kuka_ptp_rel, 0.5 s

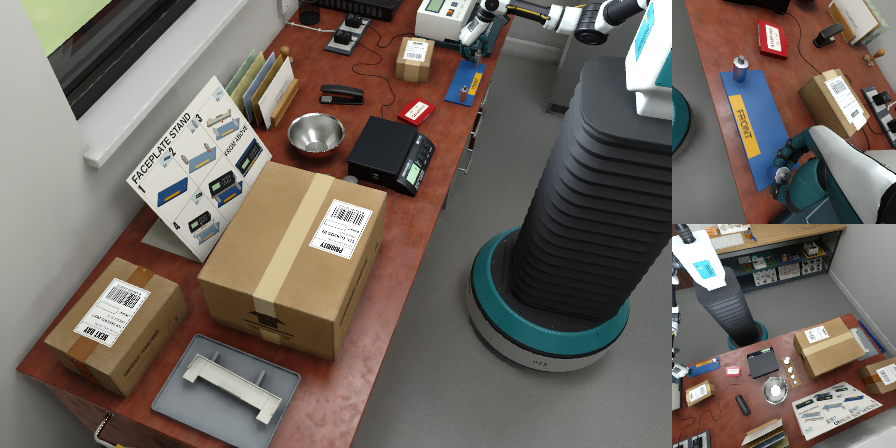R joints 16 33 80 42 -82 -35, 430 -441 48, -30 -15 -94, 82 46 -34, 19, tips 14 25 124, 25 58 125, 5 61 126, -10 41 57, -21 41 52. Torso joints 384. Base. Camera 443 1312 1284, 17 -59 -79, -97 -26 -1

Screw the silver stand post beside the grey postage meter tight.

PTP_REL {A1 -3.14, A2 -3.26, A3 3.26, A4 -19.81, A5 -0.28, A6 60.55}
GRIP(4.3)
SET_thumb({thumb_x -0.5, thumb_y 1.0, thumb_z 0.0})
SET_ring({ring_x -0.5, ring_y 1.5, ring_z -1.5})
